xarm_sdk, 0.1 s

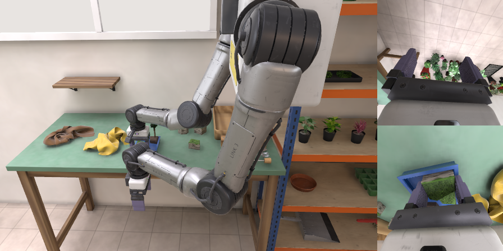R 469 -367 40, 0 0 -100, 100 -1 0, 59. L 379 -17 55, 0 0 -100, 0 100 0, 94. Base. Camera 157 697 710, 7 -89 -46, -100 -6 -2
right.set_servo_cartesian([469.3, -367.3, 40.4, 179.8, -0.1, 89.6])
right.set_gripper_position(531)
left.set_servo_cartesian([379.1, -16.6, 54.7, -180.0, 0.0, 180.0])
left.set_gripper_position(850)
base.move(0.0, 0.0, 0.0)

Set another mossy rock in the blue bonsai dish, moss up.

right.set_servo_cartesian([468.9, -367.2, 36.9, 179.8, -0.2, 89.6])
right.set_gripper_position(399)
left.set_servo_cartesian([379.0, -16.6, 54.6, -180.0, 0.0, 180.0])
